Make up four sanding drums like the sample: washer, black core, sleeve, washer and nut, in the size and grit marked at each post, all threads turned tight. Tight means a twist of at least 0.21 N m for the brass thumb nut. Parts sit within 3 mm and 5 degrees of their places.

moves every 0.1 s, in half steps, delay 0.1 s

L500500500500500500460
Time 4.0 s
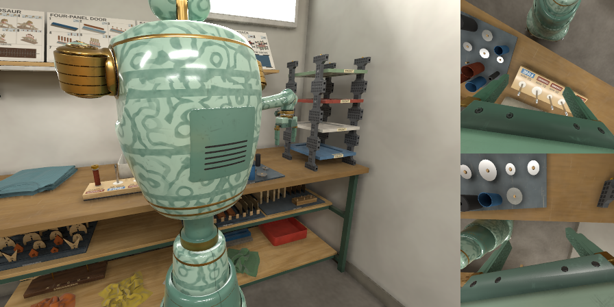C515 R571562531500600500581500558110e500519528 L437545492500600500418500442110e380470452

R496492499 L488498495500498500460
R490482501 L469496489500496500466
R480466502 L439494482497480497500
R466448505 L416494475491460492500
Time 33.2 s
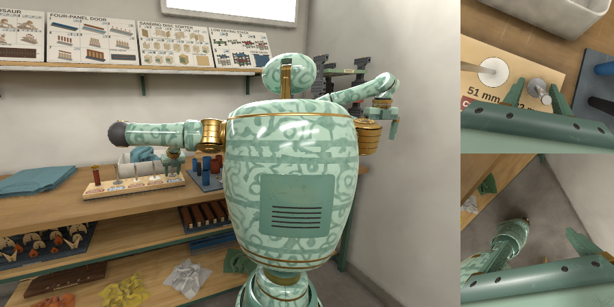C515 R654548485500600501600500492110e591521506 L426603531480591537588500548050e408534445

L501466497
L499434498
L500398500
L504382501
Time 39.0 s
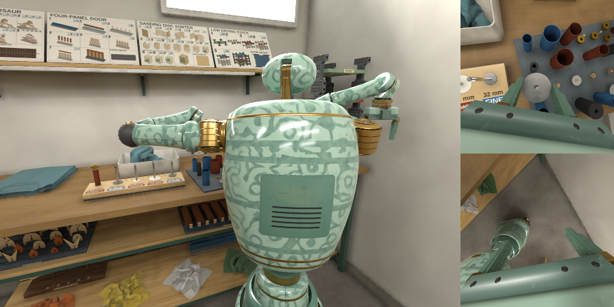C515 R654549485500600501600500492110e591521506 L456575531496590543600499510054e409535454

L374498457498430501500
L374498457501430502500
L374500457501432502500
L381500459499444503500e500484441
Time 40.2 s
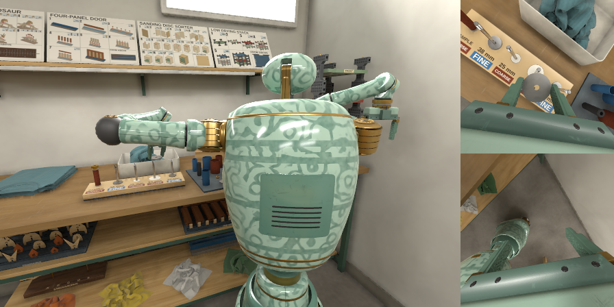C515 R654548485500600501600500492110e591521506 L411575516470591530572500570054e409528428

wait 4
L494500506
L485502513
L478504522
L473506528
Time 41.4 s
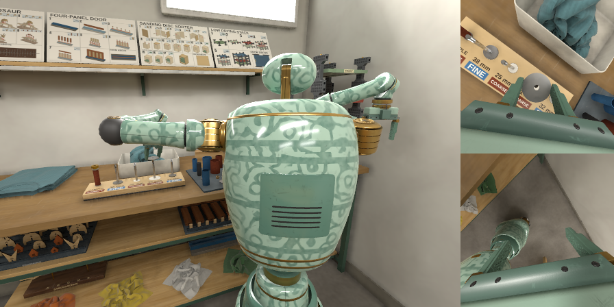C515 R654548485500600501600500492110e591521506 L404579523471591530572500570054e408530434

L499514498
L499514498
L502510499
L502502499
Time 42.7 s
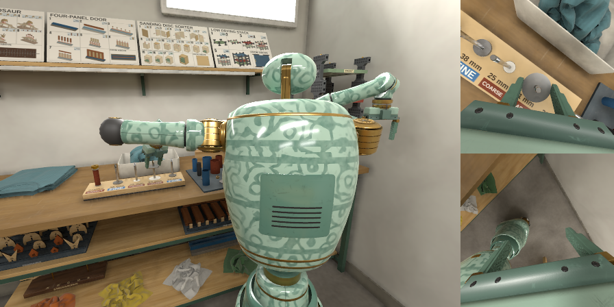C515 R654548485500600501600500492110e591521506 L404593523470591530571500570054e408531435

L502552499
L499538498
L499522498
L499510498
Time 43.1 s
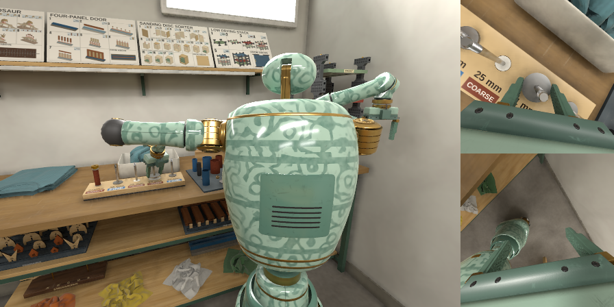C515 R654548485500600501600500492110e591521506 L404603523471591530572500570054e408532437

hold
L500500500
hold
hold
L500498500501500502514
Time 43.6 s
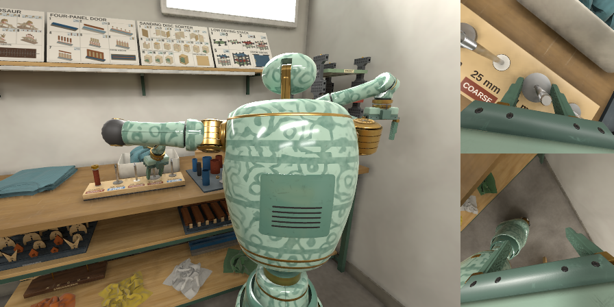C515 R654548485500600501600500492110e591521506 L404604523471591530571500570054e408532437

hold
L502498499500500500500
hold
L499496498
L499476498
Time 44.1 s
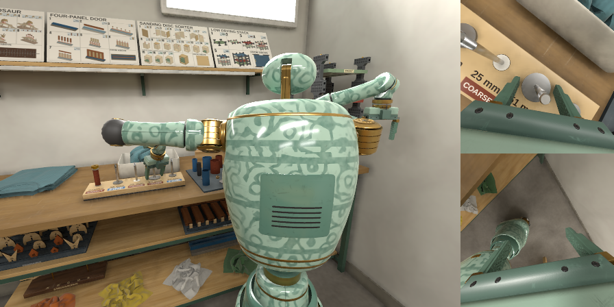C515 R654548485500600501600500492110e591521506 L405604523470591530572500570068e408532437

L499450498
L500412500
L502384499e501494483
L511382503e500498494
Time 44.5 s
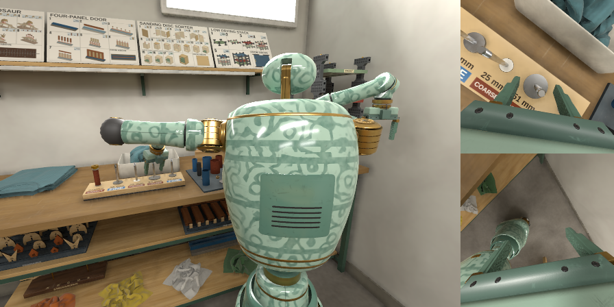C515 R654548485501600501600500492110e591521506 L404590523470590530572500570068e408530434

L525402506500502500475e500502513
L562444518498512501500
L602480528500522500500
L628500536500530500500
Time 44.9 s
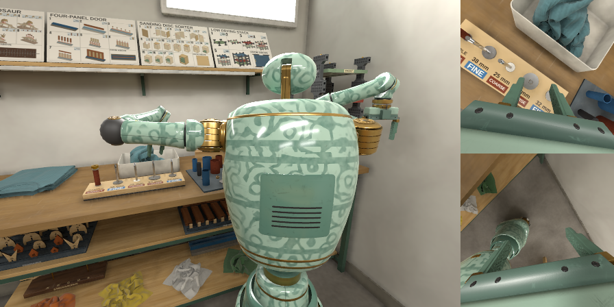C515 R654548485501600501600500492110e591521506 L413574525472590532575500566043e408531439

L636504538500536500500
L639504539500538500500
L641502538499540498500
L643500538499540498500
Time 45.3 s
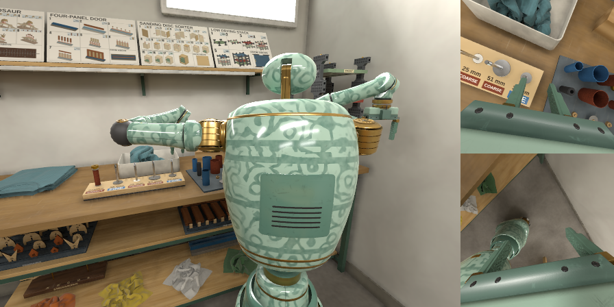C515 R654548485501600501600500492110e591521506 L441574533480590538589500545043e410536457

L641500538500540500500e539524607
L640500536500540500500
L640498536499540498500
L642500536499540498500
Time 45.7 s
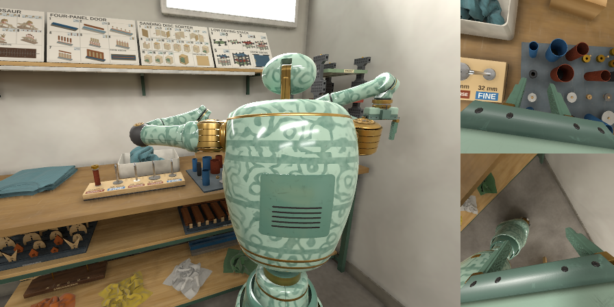C515 R654549485501600501600500492110e591521506 L471574541492591542599501517043e419541479

L640500536502538499500
L640500534502538499500
L640504534499540498500
L638516535499540498500
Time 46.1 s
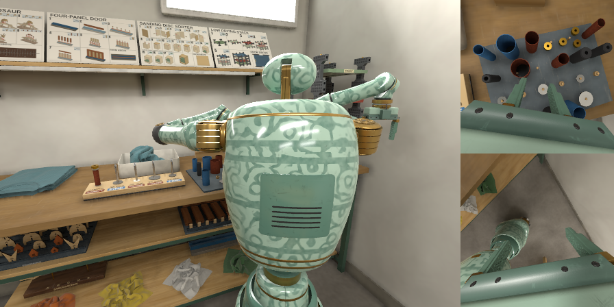C515 R654549485501600501600499492110e591521506 L500575549504591542599501489043e436543499

L633528534502538499500
L624542531502532499500e587516547
L610550527501524497500e579514537
L580544520501512497500e561514524
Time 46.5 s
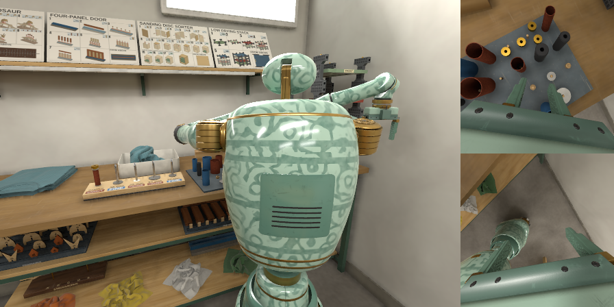C515 R655548485501600501600500492110e591521506 L527581556514591539594501465043e455546510

L551530513501504497500e540508514
L526516508e519498506
L510506505e505492503
L503502501
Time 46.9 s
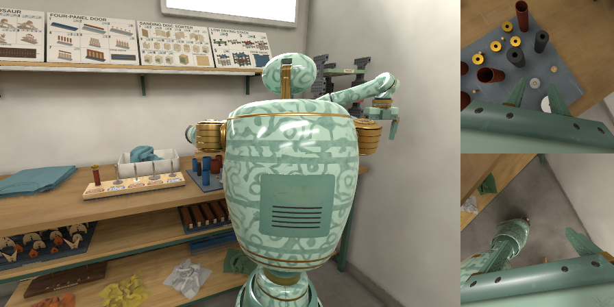C515 R655548485501600501600500492110e591521506 L537587559516591539592500461043e461546512

hold
hold
hold
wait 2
L498522501
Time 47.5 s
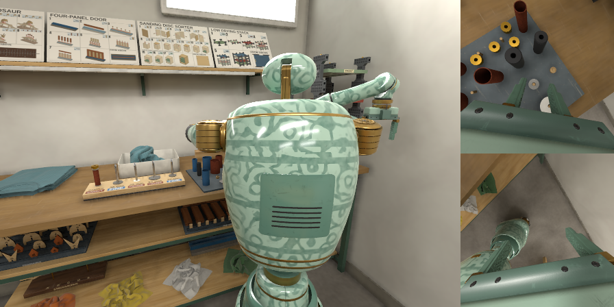C515 R654549485500600501600500492110e591521506 L538587559516591539592500461043e461546512

L498546501
L498570501
L500578500
L499568498
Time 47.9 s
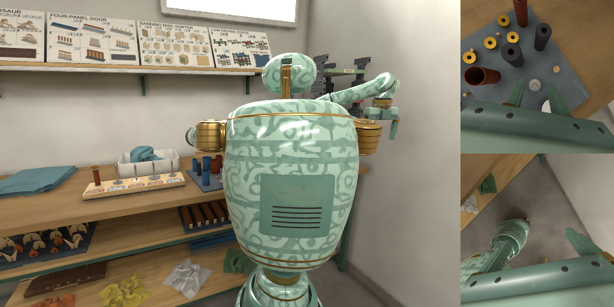C515 R654549485500600501600500492110e591521506 L537598560516591539592500462043e461553511

L499548498e501518496
L499528498e500502500
L500512500500502500474e498494501
L500504500
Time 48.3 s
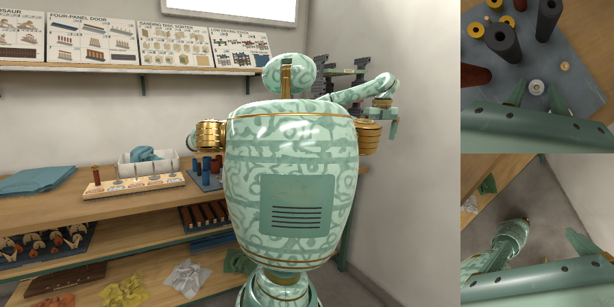C515 R654549485500600501600500492110e591521506 L537608560516591539592500461043e461555510

hold
hold
L499496498
L499478498
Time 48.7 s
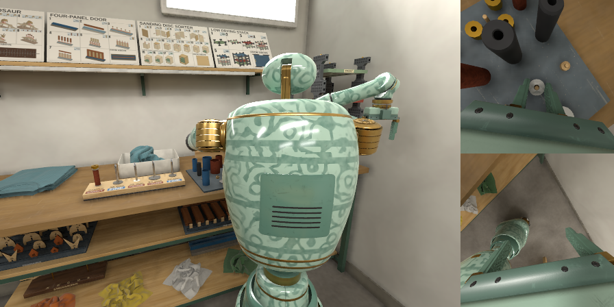C515 R654549485500600501600500492110e591521506 L537608560517591539592500461030e461555510

L500454500
L500416500
L497388497500498500500
L473390488500496500500
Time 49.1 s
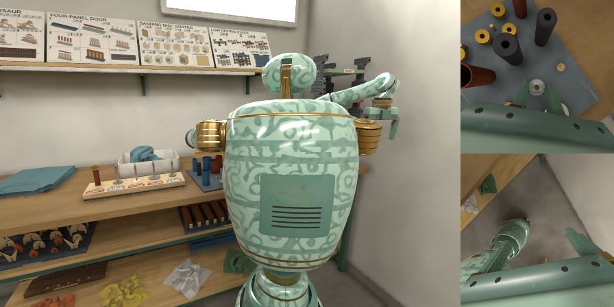C515 R654549485500600501600500492110e591521506 L537595560517591539592500461030e460546512

L443412479500494500500
L406438470500488500500
L381458463498482501500
L369474459498478501500
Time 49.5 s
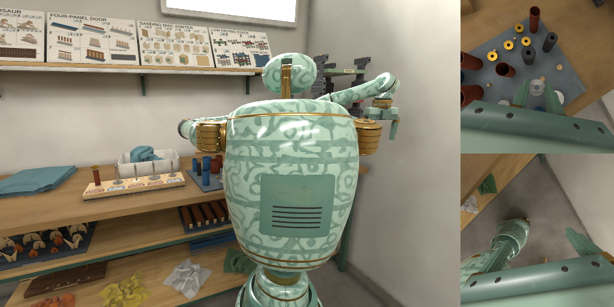C515 R655549485500600501600500492110e591521506 L523579555514590541594500467030e445538505

L366482455498476501500
L364488456498476501500
L364494456498476501500
L364498456499476503500
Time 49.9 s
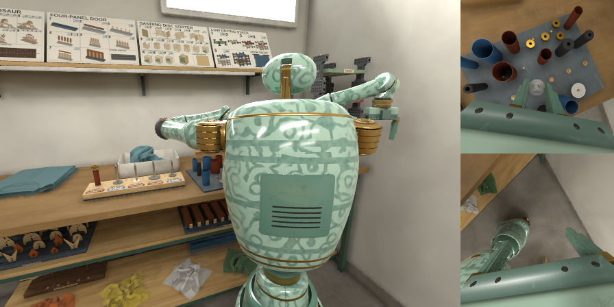C515 R654549485500600501600500492110e591521506 L496575546508590542598499483030e425537487

L363502454499476503500
L363502454500476500500
L364500456500476500500
L364498456499476503500
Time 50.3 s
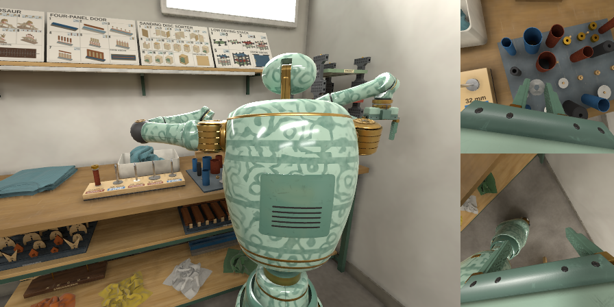C515 R654549485500600501600500492110e591521506 L468576537501590543600499500030e412536462

L366498455499476503500
L365500454498476501500
L365500454500476500500e492492391
L366498455500478500500
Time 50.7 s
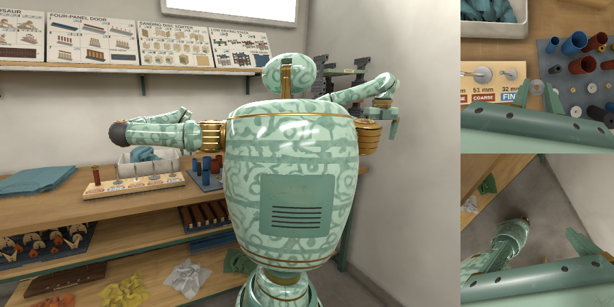C515 R654549485500600501600500492110e591521506 L439576527493591541599500516030e408533438

L367498455501478502500
L366500455499476503500
L368500457501478502500
L373498457500482500500e510500453
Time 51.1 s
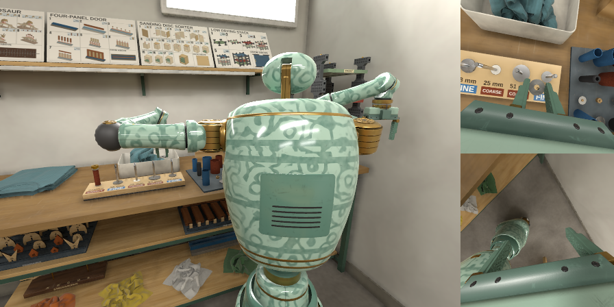C515 R654549485500600501600500492110e591521506 L412576518487591540595500532030e410532422

L384498460500488500500e508504466
L412498470
L443498481501496502500
L472500490
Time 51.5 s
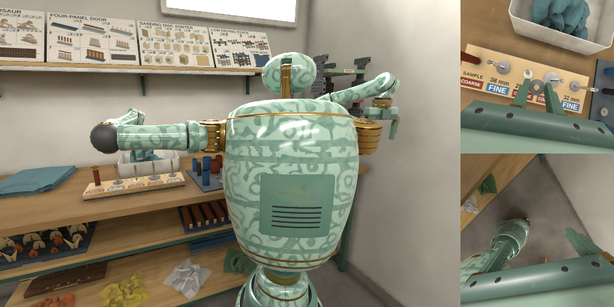C515 R654548485500600501600500492110e591521506 L390576510484591539592499539030e411532417

L489500497
L496498499
hold
hold
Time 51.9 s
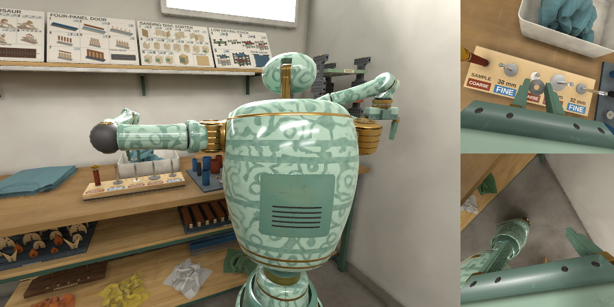C515 R654548485500600501600500492110e591521506 L387576510483591539592500540030e411532417

hold
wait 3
L497502509
L490506522
L488512529
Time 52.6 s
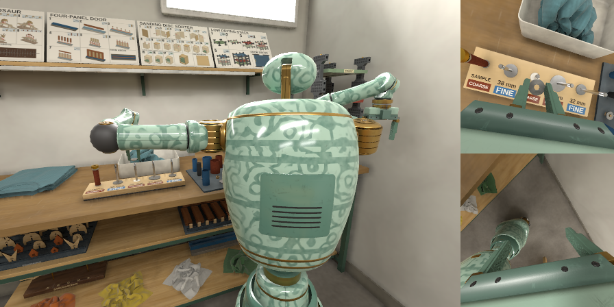C515 R654548485500600501600500492110e591521506 L387576512483591539592500539030e411532419

L490516526
L494516515
L497514505
L499514498
